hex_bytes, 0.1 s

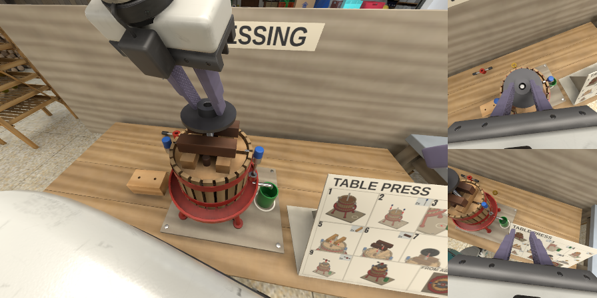R 272 129 110, -1 87 50, 100 0 3, 38. L -31 147 252, 20 87 46, 92 0 -39, 41. Base. Camera 529, 0 73 68, 100 0 0

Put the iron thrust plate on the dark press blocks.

800800800800800800B367D4800855800800800C1D800800800
